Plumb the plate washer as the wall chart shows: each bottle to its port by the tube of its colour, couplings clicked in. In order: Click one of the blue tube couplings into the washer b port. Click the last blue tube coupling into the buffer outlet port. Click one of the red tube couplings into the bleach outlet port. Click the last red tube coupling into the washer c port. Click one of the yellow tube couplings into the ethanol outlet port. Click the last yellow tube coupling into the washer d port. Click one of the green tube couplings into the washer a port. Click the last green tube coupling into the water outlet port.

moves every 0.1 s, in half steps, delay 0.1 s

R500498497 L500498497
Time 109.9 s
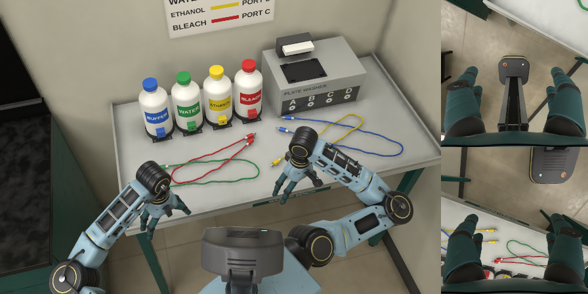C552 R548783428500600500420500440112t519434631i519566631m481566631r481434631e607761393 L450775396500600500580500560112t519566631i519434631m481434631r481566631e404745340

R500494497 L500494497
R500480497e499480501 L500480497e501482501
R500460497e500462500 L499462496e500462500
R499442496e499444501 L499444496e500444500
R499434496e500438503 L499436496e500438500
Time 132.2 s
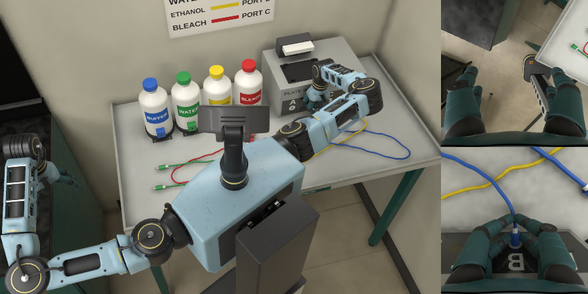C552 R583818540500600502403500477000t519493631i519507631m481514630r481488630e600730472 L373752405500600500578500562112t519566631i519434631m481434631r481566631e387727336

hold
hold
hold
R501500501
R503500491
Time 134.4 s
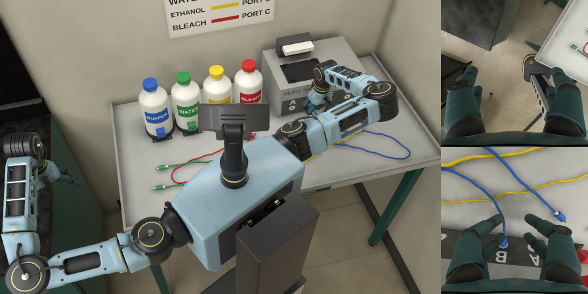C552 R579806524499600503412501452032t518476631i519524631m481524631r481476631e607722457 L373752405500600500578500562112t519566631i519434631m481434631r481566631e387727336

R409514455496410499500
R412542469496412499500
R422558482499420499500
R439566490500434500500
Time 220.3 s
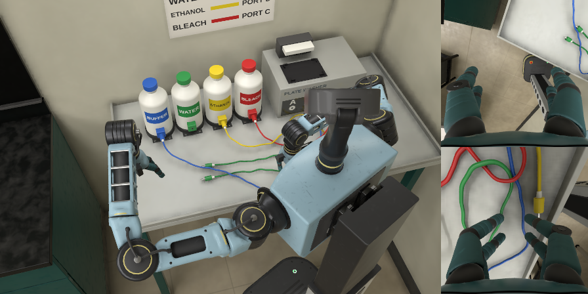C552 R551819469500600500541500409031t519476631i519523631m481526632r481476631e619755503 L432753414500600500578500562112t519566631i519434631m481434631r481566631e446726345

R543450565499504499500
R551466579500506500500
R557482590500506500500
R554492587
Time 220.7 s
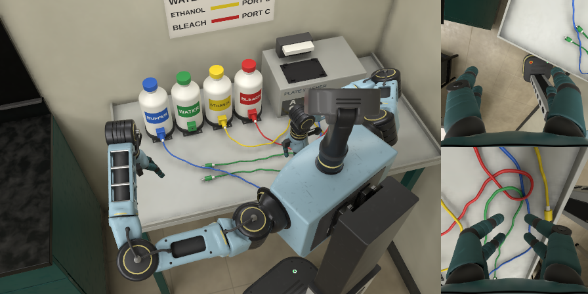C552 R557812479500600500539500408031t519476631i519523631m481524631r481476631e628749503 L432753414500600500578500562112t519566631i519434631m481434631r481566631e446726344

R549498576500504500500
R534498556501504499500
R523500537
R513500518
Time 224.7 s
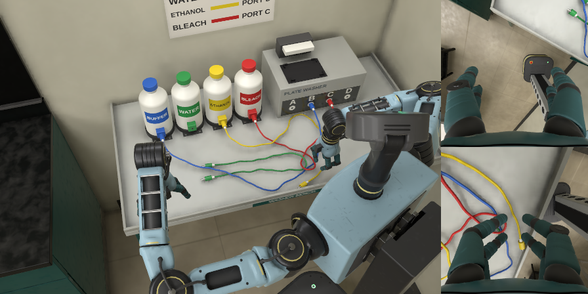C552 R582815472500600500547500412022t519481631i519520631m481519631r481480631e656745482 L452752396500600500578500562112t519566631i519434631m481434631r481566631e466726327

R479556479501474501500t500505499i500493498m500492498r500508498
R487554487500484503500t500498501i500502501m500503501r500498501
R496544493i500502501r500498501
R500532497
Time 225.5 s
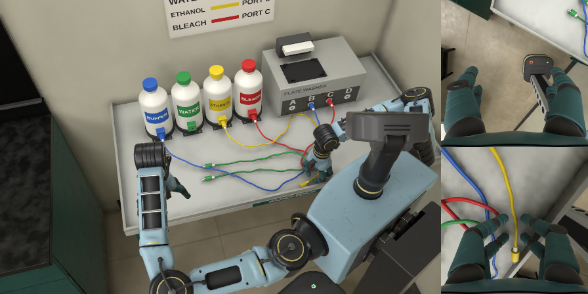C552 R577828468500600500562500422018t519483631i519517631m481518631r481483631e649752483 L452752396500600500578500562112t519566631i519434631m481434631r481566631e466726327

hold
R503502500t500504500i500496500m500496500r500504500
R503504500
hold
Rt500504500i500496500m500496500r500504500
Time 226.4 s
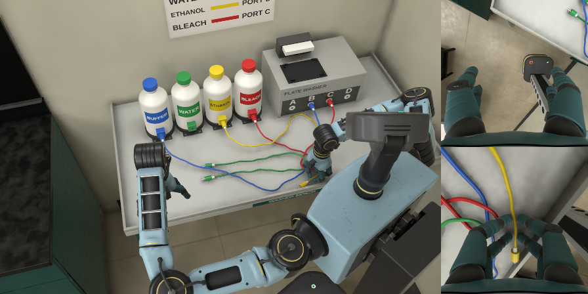C552 R577828468500600500562500422006t518490631i519512631m481512631r481489631e649752483 L452753396500600500578500562112t519566631i519434631m481434631r481566631e466726327

Rr500504500
Rt500504500i500496500m500496500r500504500
R507502504t500505500i500496500m500495500r500505500
R513500510i500495500r500505500
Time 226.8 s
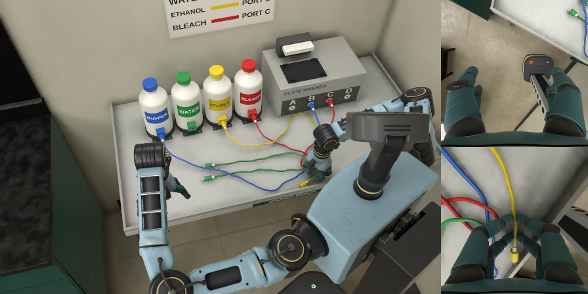C552 R577828468500600500563500422001t518492631i519510631m481510632r481491632e649752483 L452753396500600500578500562112t519566631i519434631m481434631r481566631e466726327

R527500524500496500500t500506500i500494500m500499500r500506500
R543500537500492500500t500502499i500493499m500499499r500507499
R558500549501486501500t500504498i500495498m500495498r500505498
R570502558501480501500t500516491i500477487m500475487r500522487
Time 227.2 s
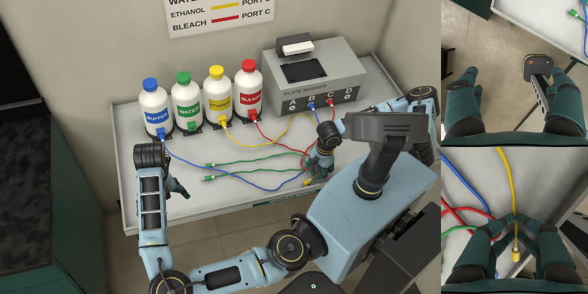C552 R582828473500600500565500424000t518493632i519509633m481512632r481494633e654749481 L452753396500600500578500562112t519566631i519434631m481434631r481566631e466726327

R578502563500476500500t500528482i500462472m500459472r500537471
R580500565500476500500t500535474i500455458m500452458r500545457
R577500562500478500500i500455459
R570500558503480500500
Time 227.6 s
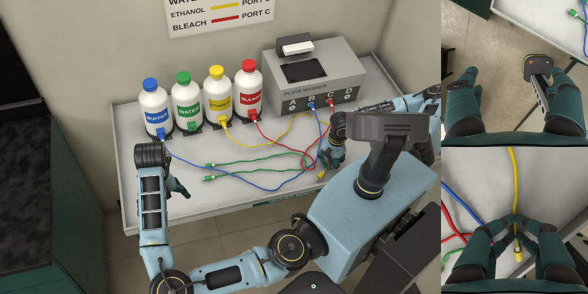C552 R593828482499600500574500432000t519495631i519506631m481509632r481494632e662744478 L452752396500600500578500562112t519566631i519434631m481434631r481566631e466726327

R557502545501484499500t500532476i500457460m500454459
R545502534501486499500
R530502521
hold
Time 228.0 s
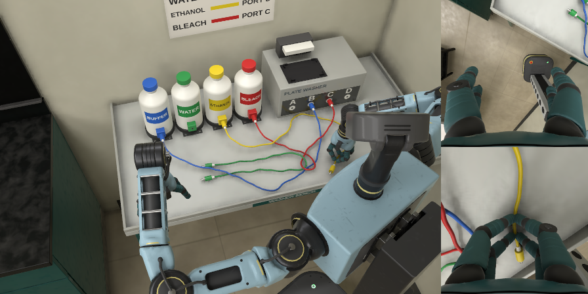C552 R602828490500600500580500440000t519495631i519506631m481509632r481494632e668739474 L452752396500600500578500562112t519566631i519434631m481434631r481566631e466726327

hold
hold
hold
R501500499500500500500
hold
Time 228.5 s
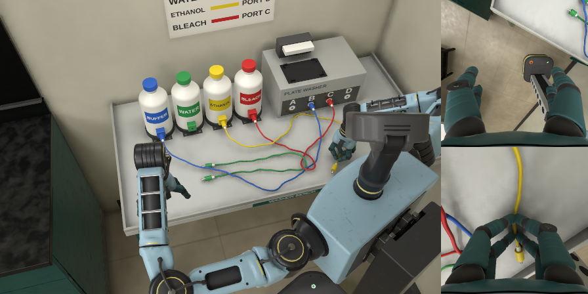C552 R603828491500600500581500441000t519495631i519506631m481509632r481494632e669739473 L452753396500600500578500562112t519566631i519434631m481434631r481566631e466726327

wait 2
Rr500544458
Rt500525483i500464471m500461470r500537469
R501502501t500504494i500488490m500484489r500513489
Rt500485499i500512499m500509498r500488498
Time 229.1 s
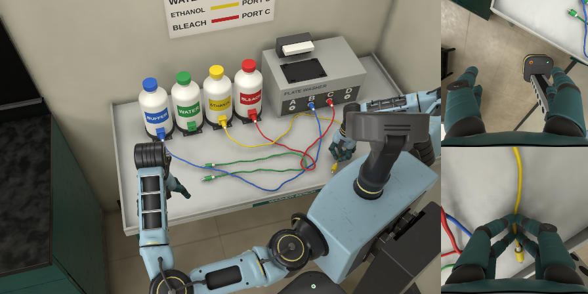C552 R603828491500600500581500441000t519495631i519506631m481509632r481494632e669739473 L452752396500600500578500562112t519566631i519434631m481434631r481566631e466726327

Rt500481500i500518500m500515499r500483499
Rt500480501i500521501m500517500r500481500
Rt500490501i500513501m500512501r500488501
Rt500498501i500506501m500504501r500496501
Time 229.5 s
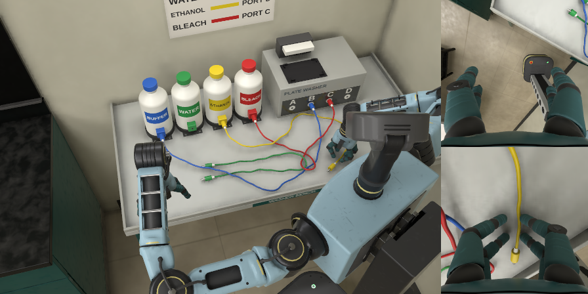C552 R603828491500600500581500441030t519476630i519522630m481522631r481478631e669739473 L452752396500600500578500562112t519566631i519434631m481434631r481566631e466726327

Ri500500501
Rt500500501i500500501r500501500
Rt500508498i500488497m500488497r500512497
R501500496500498500500t500514496i500479493m500479493r500521493
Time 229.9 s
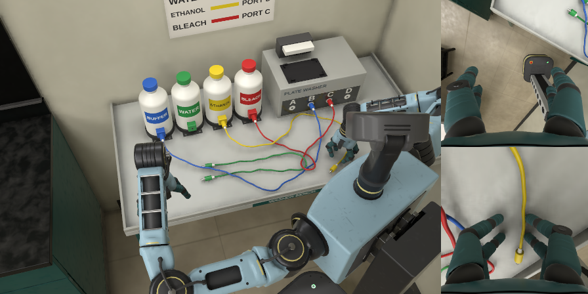C552 R603828491500600500581500441033t519475631i519525631m481525631r481476631e669739473 L452752396500600500578500562112t519566631i519434631m481434631r481566631e466726327

R499502493500496500500t500501500i500501500m500501500r500499500
R496500487501492499500t500495501i500507502
R493500482501488499500m500512503
R491500477500486500500
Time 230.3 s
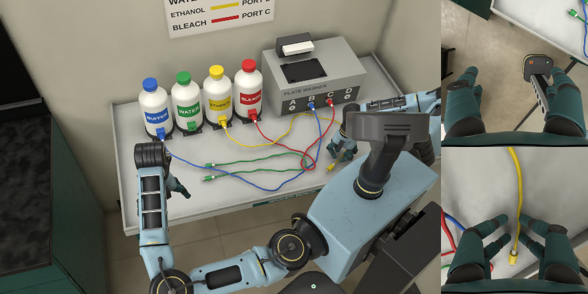C552 R602828490500600500582500443024t519479631i519520630m481520630r481481630e669739473 L452752396500600500578500562112t519566631i519434631m481434631r481566631e466726327

R493500479500486500500t500497501
R494502483t500499500i500502500
R497502489500494500500
Ri500502500
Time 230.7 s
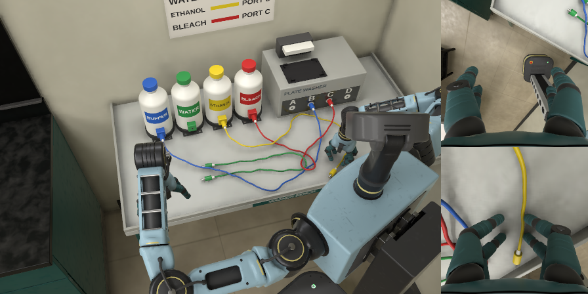C552 R601828487500600501586500449031t519476631i519523631m481523631r481477631e669740474 L452752396500600500578500562112t519566631i519434631m481434631r481566631e466726327

hold
hold
Ri500501501m500501501
R499502496500498500500
R496502493499492501500r500499501
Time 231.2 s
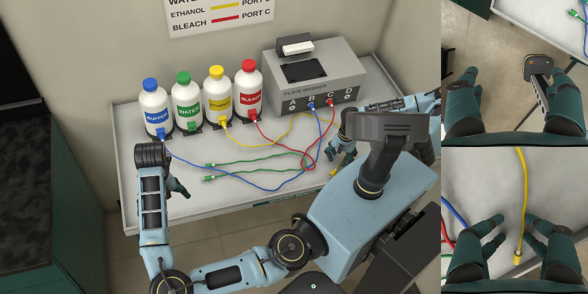C552 R601828487500600500586500450031t519476631i519524631m481523631r481477631e668740474 L452752396500600500578500562112t519566631i519434631m481434631r481566631e466726327

R489502486499488501500
R480502475499486501500
R473502465500488500500
R467502456
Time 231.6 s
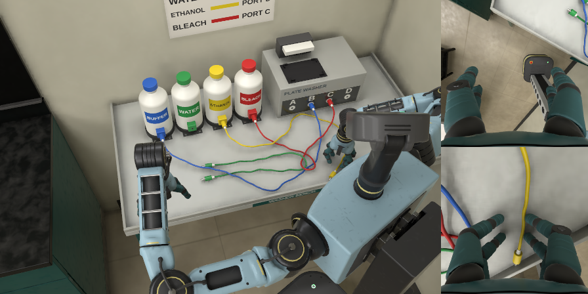C552 R598828484500600500590500456032t519476631i519524631m481524631r481477631e667741475 L452752396500600500578500562112t519566631i519434631m481434631r481566631e466726327

R469502455r500500499
R474502461i500499500
R481502470
R490502482
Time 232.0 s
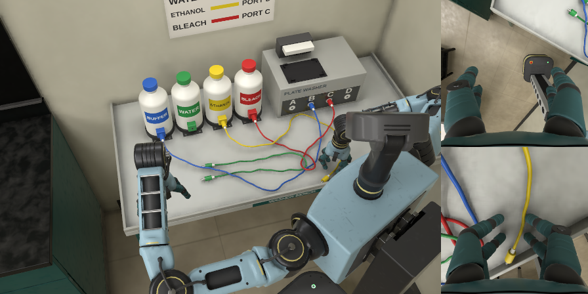C552 R594828478501600500590499457032t519476631i519524631m481524631r481477631e665743476 L452753396500600500578500562112t519566631i519434631m481434631r481566631e466726327

R494502489500500503500
Rr500500501
R500502497
Rm500500499
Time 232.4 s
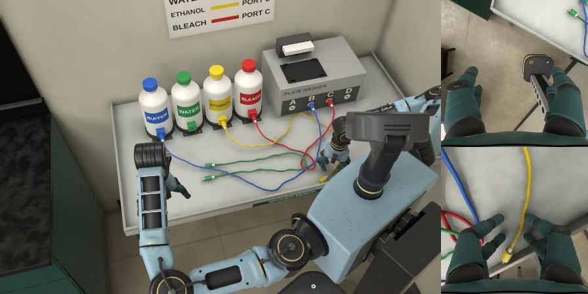C552 R593828476500600500590500457031t519476631i519524631m481524631r481476631e664744477 L452752396500600500578500562112t519566631i519434631m481434631r481566631e466726327

R501502499500500500500
Ri500499499
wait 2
R501494499
R501482499i500501501m500500501r500499500
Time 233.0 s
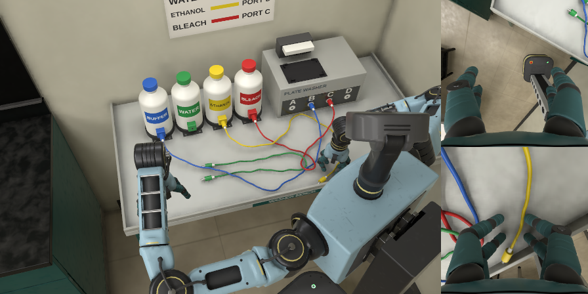C552 R593828476500600500590500457031t519476631i519523631m481524631r481477631e664744477 L452752396500600500578500562112t519566631i519434631m481434631r481566631e466726327

R496466496500506500500
R490454490500514500500
R482456482500528500500
R473462476500538500500
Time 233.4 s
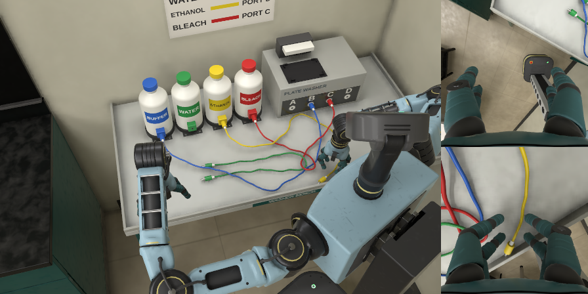C552 R591822475500600500587500451032t519476631i519524631m481524631r481476631e664743477 L452752396500600500578500562112t519566631i519434631m481434631r481566631e466726327

R472474475500538500500
R474484478500532500500
R484492485499522501500
hold
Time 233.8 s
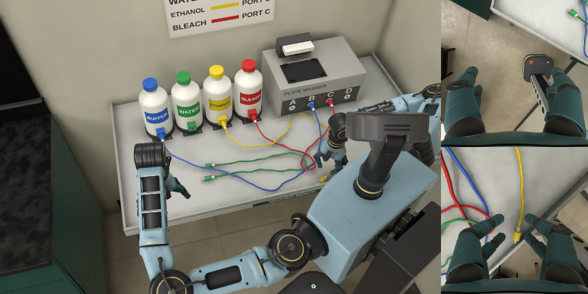C552 R587819472500600500577500437032t519476631i519524632m481524631r481476631e661744478 L452752396500600500578500562112t519566631i519434631m481434631r481566631e466726327

R499498496
hold
hold
R499500496496502504500
R497500492487506510500
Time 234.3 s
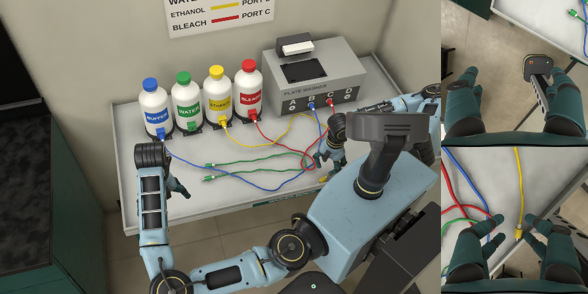C552 R586818471499600500575500434032t519476631i519524632m481524631r481476631e661745479 L452752396500600500578500562112t519566631i519434631m481434631r481566631e466726327

R496504487477508520500
R496508487469512528500
R497512492465514536500
R501516496462516538500
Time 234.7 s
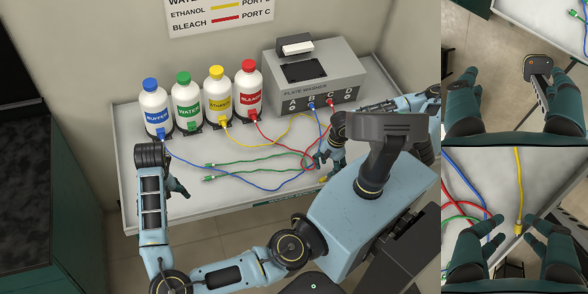C552 R585819469491599490572500431032t519476631i519524632m481524631r481476631e664743477 L452753396500600500578500562112t519566631i519434631m481434631r481566631e466726327

R504522501466514537500
R506528506473514533500
R504530507483510523500
R504528504
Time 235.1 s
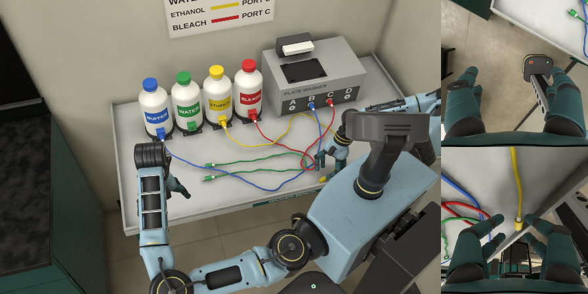C552 R585822468470591472567499426032t519476631i519524632m481524631r481476631e670739473 L452752396500600500578500562112t519566631i519434631m481434631r481566631e466726327

R501520504
R499512504499498501500
R494504511501490499500
R492504517503480497500
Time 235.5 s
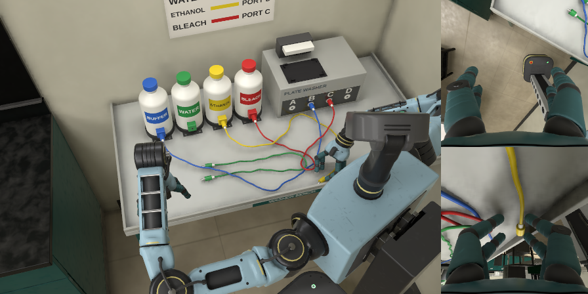C552 R585826469465588469565500424032t519476631i519524631m481524631r481476631e670740472 L452752396500600500578500562112t519566631i519434631m481434631r481566631e466726327

R489504520507468496500
R489504520508462494500i500498500
R492504514508462494500i500497499
R493504510507468496500i500496499
